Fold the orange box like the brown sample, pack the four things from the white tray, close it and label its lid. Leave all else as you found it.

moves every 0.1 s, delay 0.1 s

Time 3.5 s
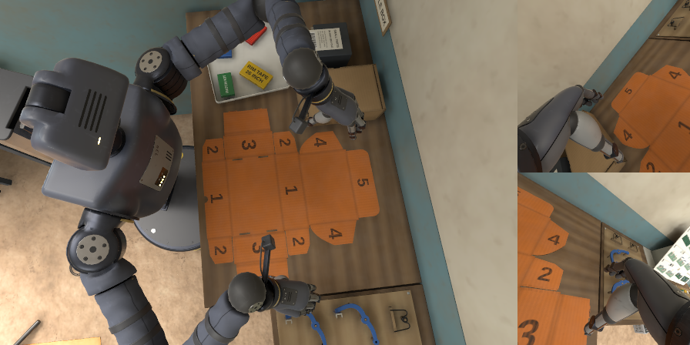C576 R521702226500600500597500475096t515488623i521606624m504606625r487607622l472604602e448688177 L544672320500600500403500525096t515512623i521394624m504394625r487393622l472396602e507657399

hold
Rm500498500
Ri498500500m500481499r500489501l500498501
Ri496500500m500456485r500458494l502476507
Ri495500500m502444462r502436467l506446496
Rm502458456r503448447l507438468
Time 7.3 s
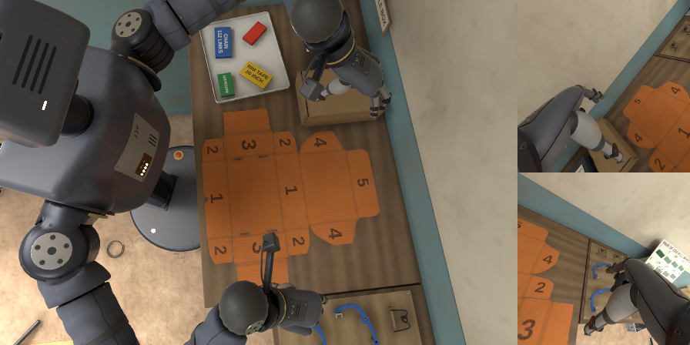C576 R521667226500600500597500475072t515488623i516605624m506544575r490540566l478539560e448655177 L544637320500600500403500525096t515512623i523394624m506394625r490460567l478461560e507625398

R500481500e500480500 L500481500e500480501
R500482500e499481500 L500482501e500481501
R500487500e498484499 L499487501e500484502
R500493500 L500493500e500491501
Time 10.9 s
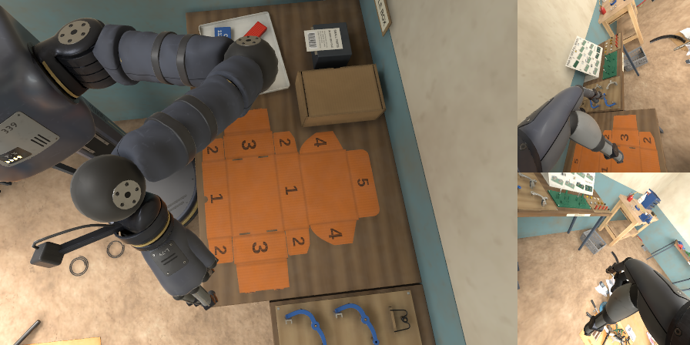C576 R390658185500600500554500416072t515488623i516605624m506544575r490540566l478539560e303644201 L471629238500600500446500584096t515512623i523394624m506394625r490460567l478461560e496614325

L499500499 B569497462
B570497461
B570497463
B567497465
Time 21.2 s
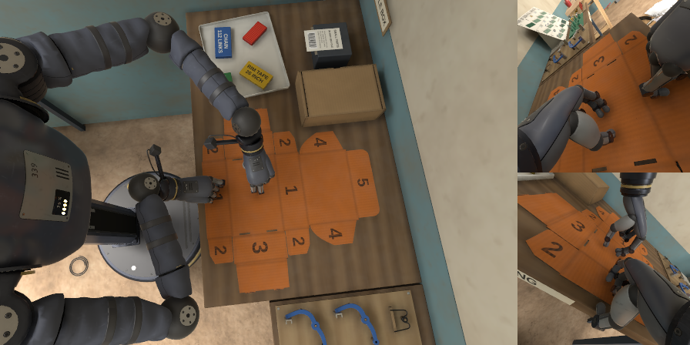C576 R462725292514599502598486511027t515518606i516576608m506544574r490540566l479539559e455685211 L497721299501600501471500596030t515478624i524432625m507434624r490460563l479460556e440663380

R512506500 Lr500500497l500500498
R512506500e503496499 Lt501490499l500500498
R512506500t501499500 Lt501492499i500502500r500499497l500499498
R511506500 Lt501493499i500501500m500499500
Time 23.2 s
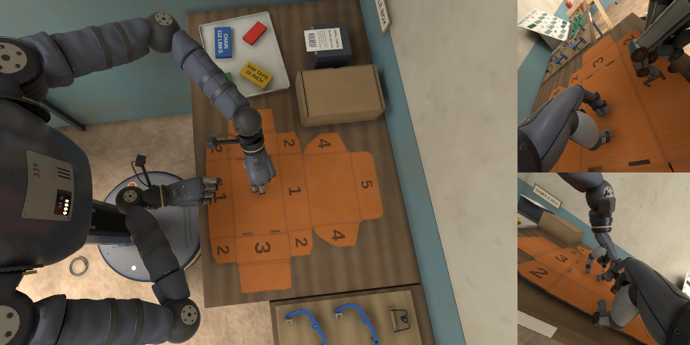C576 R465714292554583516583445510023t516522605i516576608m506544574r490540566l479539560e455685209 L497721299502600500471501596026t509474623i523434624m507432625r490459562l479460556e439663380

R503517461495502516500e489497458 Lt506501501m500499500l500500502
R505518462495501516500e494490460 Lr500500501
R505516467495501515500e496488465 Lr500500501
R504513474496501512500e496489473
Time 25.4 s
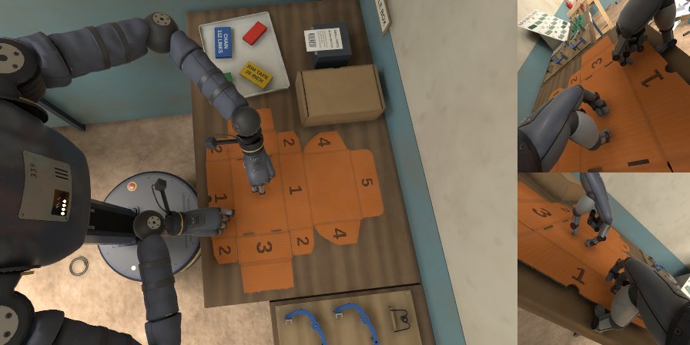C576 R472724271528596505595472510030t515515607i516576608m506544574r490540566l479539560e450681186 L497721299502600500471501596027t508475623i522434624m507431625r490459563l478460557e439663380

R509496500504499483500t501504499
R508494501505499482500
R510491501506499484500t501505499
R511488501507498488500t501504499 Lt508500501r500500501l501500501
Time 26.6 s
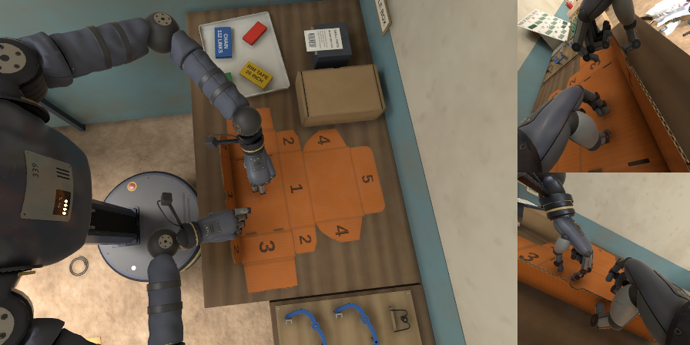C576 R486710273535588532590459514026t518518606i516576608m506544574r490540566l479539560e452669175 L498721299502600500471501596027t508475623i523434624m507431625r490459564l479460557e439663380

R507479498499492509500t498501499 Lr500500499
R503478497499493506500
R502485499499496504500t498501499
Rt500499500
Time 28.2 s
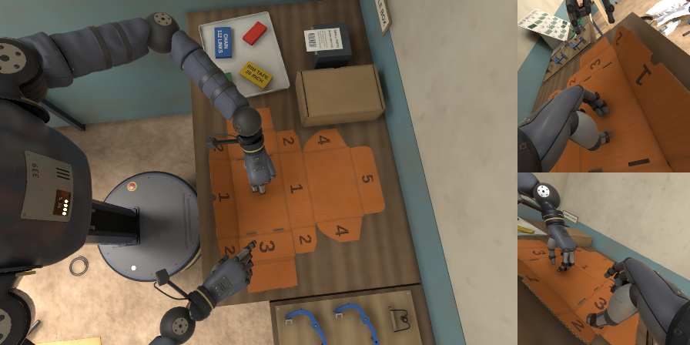C576 R487701244524584548577453544052t516501624i515593625m506544574r490540566l479539560e425645145 L498721299502600500471501596027t508475623i523434624m507432625r490459562l478461556e439663380

R500513488502496498500 Lr500500501l501500501
R501513489502496498500 Lt507500501
R500515490501497499500 Li501497501
R497522498500498500500e494516502 Lt507499501l500500501
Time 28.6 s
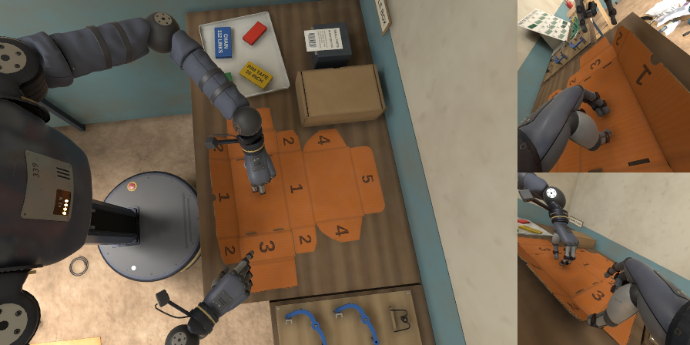C576 R486706238523582552572449548053t515500624i515593625m506544574r490540566l479539560e417647142 L498721299502600500471501596027t508475623i523434624m507431625r490460563l479461557e439663380

R496524510
R498516520 Lt507497501i501498501m500501500r500500499l500500499
R501504522499500501500
R507494518497499503500 Lr500499498l500499498
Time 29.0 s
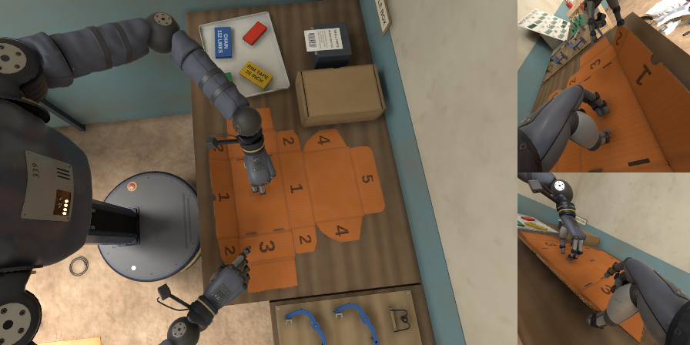C576 R485713243523582552571449548053t515500624i515593625m506544574r490540566l479539560e418653144 L498721299502600500471501596027t508475623i523434624m507431625r490459563l479461557e439663380

R512489513495498505500
R514487510494498506500 Lt507499501i501498501m500499500
R513489511494498507500t501501500e530474510 Li501497501l500500501
R512492512493497508500e530474512 Lt507500501r500501501
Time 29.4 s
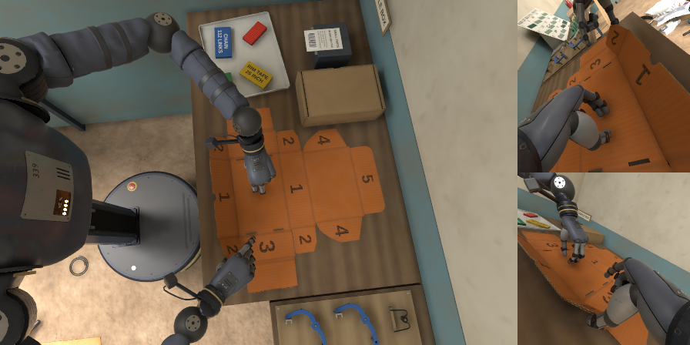C576 R488709248516587547573458553054t514499624i515593625m506544574r490540566l479539560e429646147 L498721299502600500471500596027t508475623i523434624m507432625r490459561l478460556e439663380

R511493513492497509500e533469516 Lr500501502l501501501
R512493518490498511500t502502500e541461525 Ll501501501
R513493524488499513500 Lt507499501
R511495528488500513500
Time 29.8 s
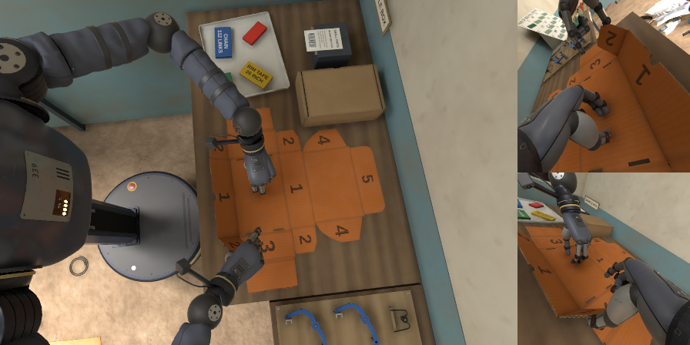C576 R491706254501593536576476561054t515500624i515593625m506544574r490540566l479539560e444633154 L498721299502600500471500596027t508475623i523434624m507431625r490460563l479461557e439663380

R507499528490503512500e536468543 Lt507498501
R502503528492506510500t501502501e526489534 Li501498501r500500499l500500499
R497508527494509508500e521504528 Lm500501500
R494511523497511505500
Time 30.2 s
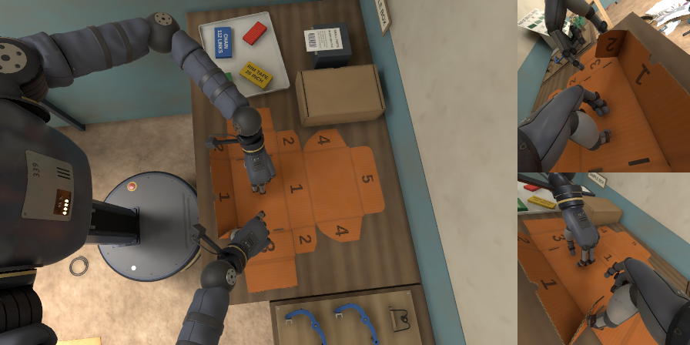C576 R492706266487597523581497558054t514500624i515593625m506544574r490540566l479539560e460620171 L498721299502600500471501596027t508474623i523434624m507431625r490460563l479461557e439663380

R492515518499511502500t502503500
R491515511500510500500t502502500
R491514507501508500500 Lt507499501i500497501m500499501
R492514503501506500500 Lt507500501
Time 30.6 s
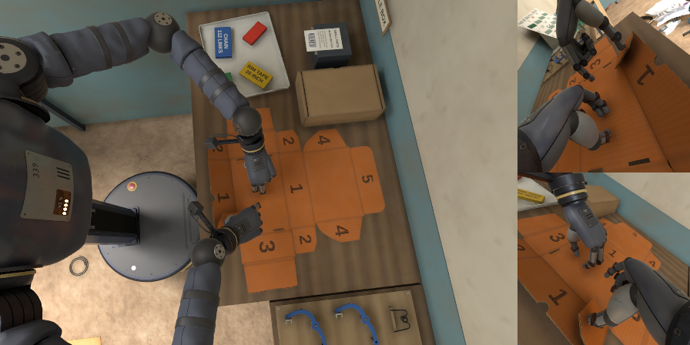C576 R488711272488597523589500546051t515502625i515593625m506544574r490540566l479539560e465628177 L498721299502600500471501596027t508475623i523434624m507432625r490460562l479461556e439663380

R492513502500503500500 Lr500500501l500500501
R491504500500502500500t501499500 Li501497501
R489494499
R486486498t500498500e497491494 Lt507500501r500500501l500500501
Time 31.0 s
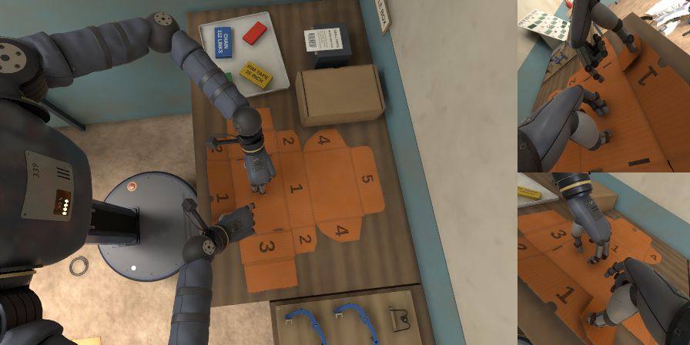C576 R484714273489596524591500541051t516502625i515593625m506544574r490540566l479539560e464634177 L498721299502600500471501596027t508475623i523434624m506432625r491460563l479461557e439663380

R486483498
R492489499t499498500
R498497500t499499500 Lr499500501
hold
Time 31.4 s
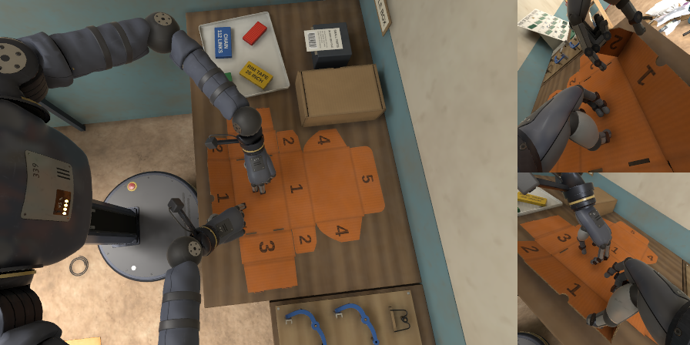C576 R479708272490596524591499541053t516500625i515593625m506544574r490540566l479539560e463631175 L498721299502600500471501596027t508475623i523434624m506432625r491460564l478461558e439663380

R502501500
Lt507501501
hold
hold
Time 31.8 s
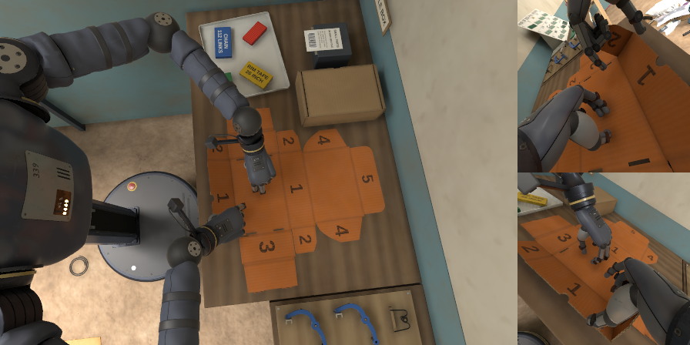C576 R478708272490596524591500541054t515500625i515593625m506544574r490540566l479539560e463631175 L498721299502600500471501596027t508475623i523434624m506432625r490460564l478461558e439663380

Lt507499501
R505501500500499500500t500503500i500495498 Lt507498501i501497501m500499500r500500499
R515499498499494498500t500507496i500488486 Lt507497501i501498501l501500499
R526498496499488497500t500511488i501486482 Lr500499498l501500498
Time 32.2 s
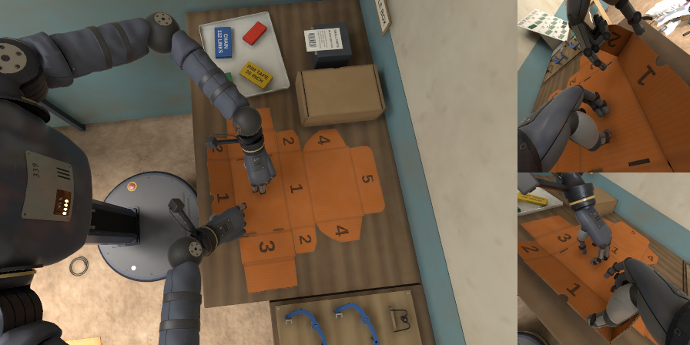C576 R479708272490597524590499543050t515501625i515590624m506544574r490540566l479539560e463631175 L498721299502600500471501596027t508475623i523434624m506432625r490460564l478461558e439663380

R534497496499484496500t500512483i501490485e500477501 Lr500499498
R537496495499482495500t501509486i501497494 Lt507498501
R538496495499481495500t500505492i500499499
R536496495499482495500t499501501i500498500 Lt507499501i500497501
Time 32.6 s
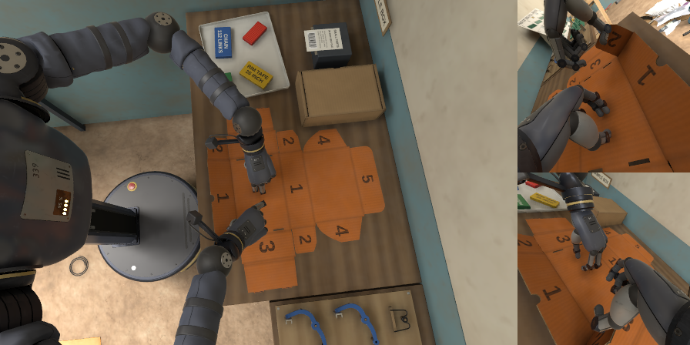C576 R493706270491598520577494563030t516515608i516577607m506544574r490540566l479539560e463622176 L498721299502600500471501596027t508475623i523434624m506432625r490459562l479461556e439663380

R527497497499487496500t500504501i501494499m500500498r500500498l500500498
R518498498500492497500t500501499i500499500m500499500r500499500l501500500 Lt507500501r500500501l500500501
R511500498500494499500i500502500m500500501r500500501e503485516 Li501497501
R512500498499495499500m500500501r500500501l500500501e503486517
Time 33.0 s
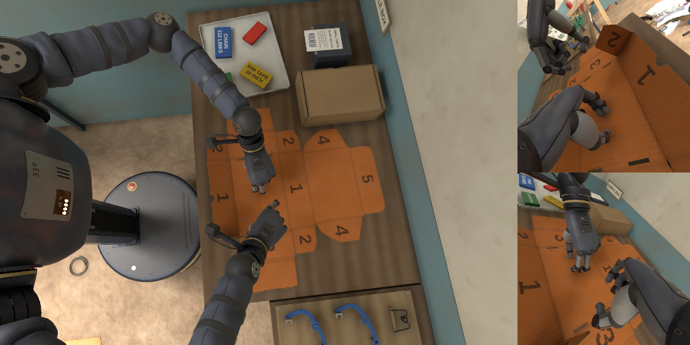C576 R503705268493598518565491576025t516518608i516574607m506543574r490540565l479539559e466609185 L498721299502600500471501596027t508475623i523434624m506432625r490459563l479461557e439663380

R516500500499496497500e502504502 Lt507499501
R516500500499495497500e498529478 Lt507498501i501498501
R516500497500491499500e495550466 Lt507497501m500501500r500500499l500500499
R523498494500488498500e496552475 Lr500500498
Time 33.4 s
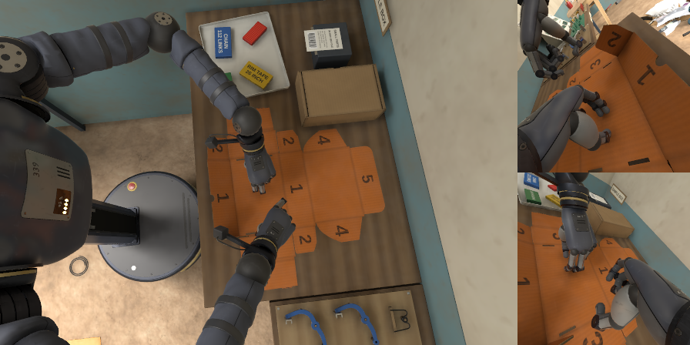C576 R508704268495599516559490580028t516517607i516577607m506544574r490540566l478539559e466612185 L498721299502600500471501596027t508474623i523433624m506431625r490459563l478461557e439663380

R529497494499485496500 Ll501499498
R533496495499483495500 Lt507498501
R536496496499482495500 Lt507499501i501497501m500499500l501500500
R538497494499481494500 Lr500500501
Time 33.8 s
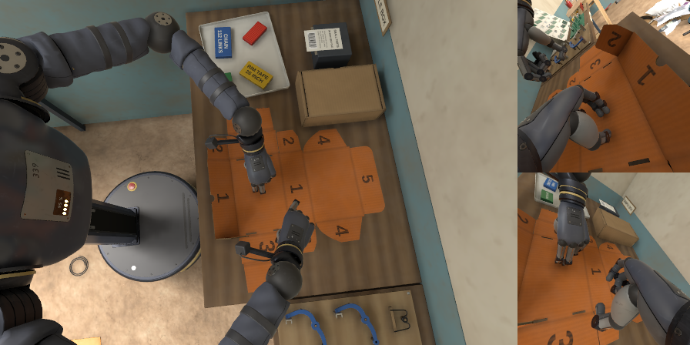C576 R520702265497599514539488591028t516517607i516577607m506544574r490540566l478539559e465631179 L498721299502600500471501596026t508474623i523434624m506432625r490459561l479460555e439663380

R538499491499482494500 Lt507500501l500500501
R532507482500485495500 Lr500500502l500500502
R526514474499489497500e504515515
R517521470499494498500e502512507
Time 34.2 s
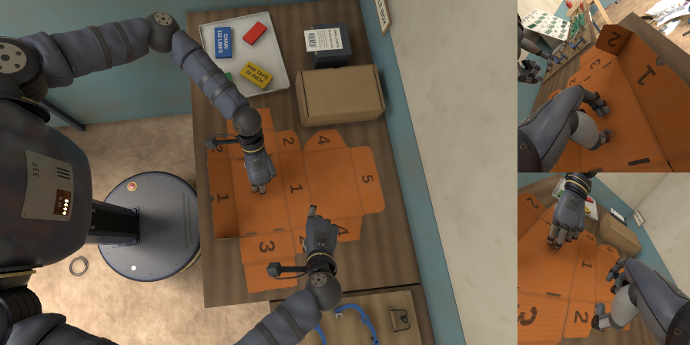C576 R534703259500599513515487598028t516517607i516577607m506544574r490540566l478539559e469641187 L498721299502600500471501596027t508474623i523434624m506431625r490459563l479460557e439663380

R510525473e499512501 Lt507499501
R505529481e498515501 Ll500500499
R504530490e499516505 Lr500500499
R503530497e500515509
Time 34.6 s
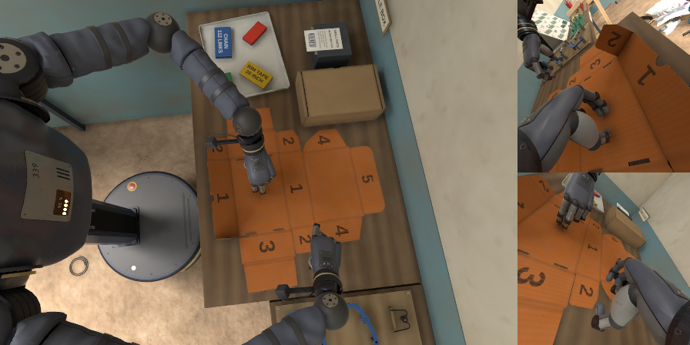C576 R537713250501599513512487598028t516517607i516577607m506544574r490540566l478539559e469647189 L498721299502600500471500596027t508475623i523434624m506431625r490459563l478460557e439663380

R502527500
R502517501
hold
hold
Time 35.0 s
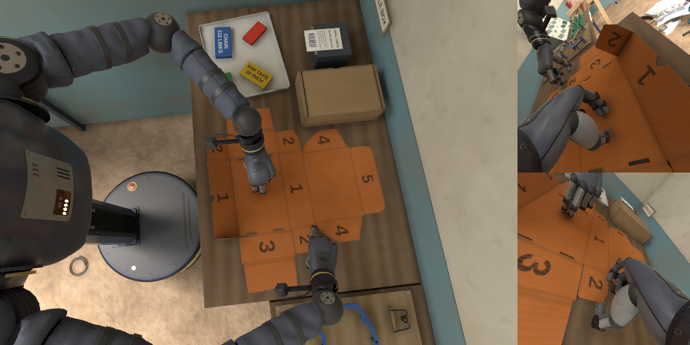C576 R538722249501599512512487599028t516517607i516577607m506544574r490540566l478539559e469652193 L498721299502600500471500596027t508475623i523434624m506431625r490459563l478460557e439663380

hold
R500507500
R499512500
R500514501
R501512502
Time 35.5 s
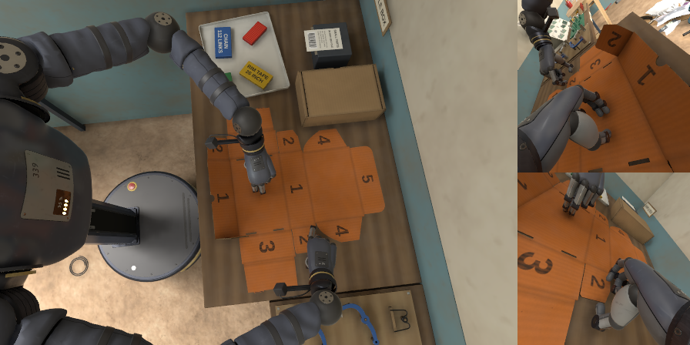C576 R537724249502599512512488599028t516517607i516577607m506544574r490540566l478539559e468654193 L498721299502600500471501596027t508475623i523434624m506431625r490459563l478460557e439663380

R501508504
R500506507
R500506509
R500506508
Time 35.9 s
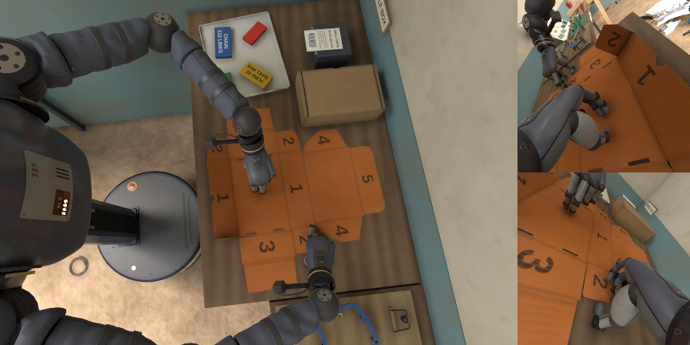C576 R537725250502599512512488599028t516517606i516577607m506544574r490540566l478539559e468655194 L498721299502600500471501596027t508475623i523434624m506431625r490459563l478460557e439663380

R500504506t501500500
R500503507502500501500t501501500
R500500507505500500500
R500497507507500500500
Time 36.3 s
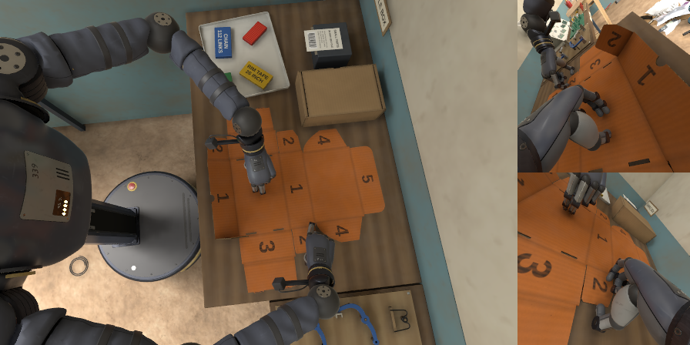C576 R537725252502599512512488598029t515516607i516577607m506544574r490540566l478539559e468655194 L498721299502600500471500596027t508475623i523434624m506432624r490459563l478460557e439663380

R500495507510499499500t502503499 Lt507498501
R500492508513499499500
R499490509515500499500t503505497 Lt507497501i501497501r500500499
R499489510515500499500 Ll501500499
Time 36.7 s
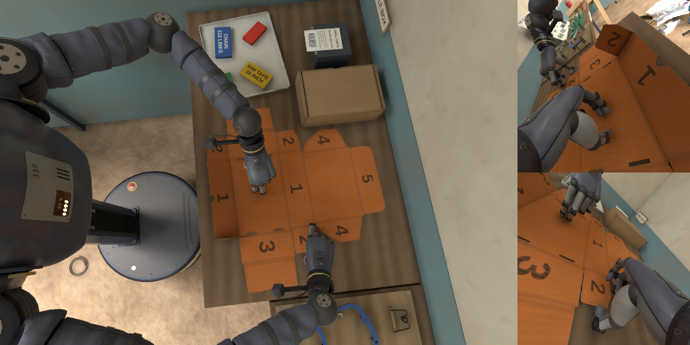C576 R537723252504597525511475596030t515515608i516577607m506544574r490540566l478539559e467658192 L498721299502600501471500596027t508476623i523435624m506432624r490459563l478460557e439663380

R498488513512500499500t504506497
R498488514508500500500e495509496 Lt507497500
R499492508505499501500t504504498e496508499
R500500499502499501500 Lt506497500r500500501l500500501
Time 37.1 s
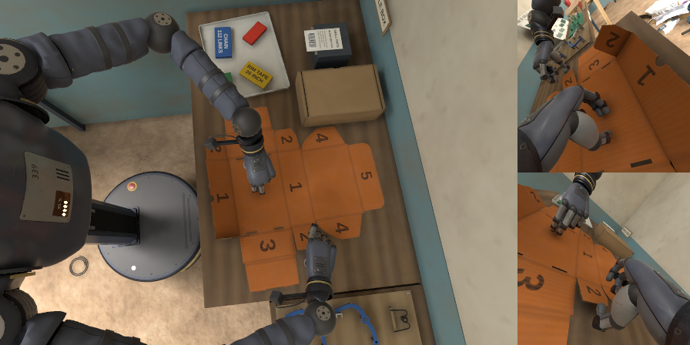C576 R537716254506592540511460591027t515518606i516577607m506544574r490540566l478539559e464661189 L497721299502600501471499596028t509477623i523435624m506432624r490459562l479460556e440663380

R503509492496500501500t503500499 Lt506495500i500497501
R505515485490501501500t499497501 Lt506492500i500499501m500503500r500499499l500500499
R504521489485501502500 Lt507489499i500501500m500504499r500500497l500499498
R503522494484500502500t498497501 L496520501r500500497
